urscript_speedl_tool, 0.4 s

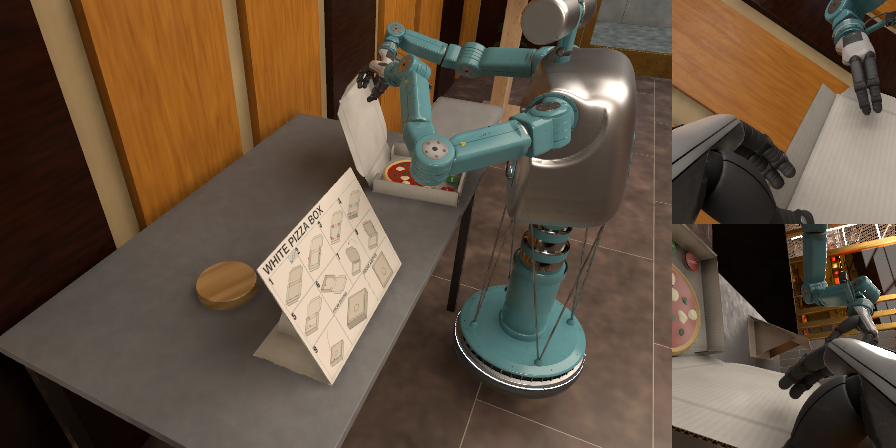R 119 646 1656, -56 77 -32, 19 -25 -95, 73, tips 15 2 124, 21 90 126, 4 90 125. L 83 562 1428, -43 83 35, 34 51 -79, 35, tips 15 -22 124, 21 -72 126, 4 -71 126. Base. Camera 885, -1 59 81, 100 2 0

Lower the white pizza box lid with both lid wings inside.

speedl(in_tool([0.000, 0.000, 0.000, 0.00, 0.00, 0.00]), a=5) # right
rq_move(65) # right
set_thumb([0.000, 0.003, 0.002]) # right
set_index([0.000, 0.000, 0.000]) # right
set_middle([0.000, 0.000, 0.000]) # right
speedl(in_tool([-0.016, 0.043, 0.010, -0.18, 0.08, 0.61]), a=5) # left
rq_move(157) # left
set_thumb([0.000, 0.000, 0.000]) # left
set_index([0.000, -0.002, 0.000]) # left
set_middle([-0.001, -0.006, 0.000]) # left
set_base([0.000, 0.000, 0.000])
